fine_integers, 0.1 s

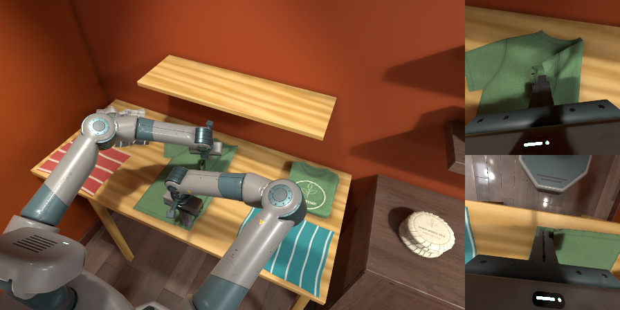R 464 -34 21, 0 0 -100, -1 100 0, 2. L 787 42 24, 41 15 -90, 34 -94 0, 0. Base. Camera 44 -395 983, 62 27 -74, 41 -91 2
46395,-3410,2065,129,-31377,8,215,78651,4230,2440,-29407,-5188,-6841,0,0,0,0

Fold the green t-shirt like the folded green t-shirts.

46392,-2027,1898,138,-31373,-34,0,78094,6468,2420,-29398,-5192,-6805,0,-4,4,5
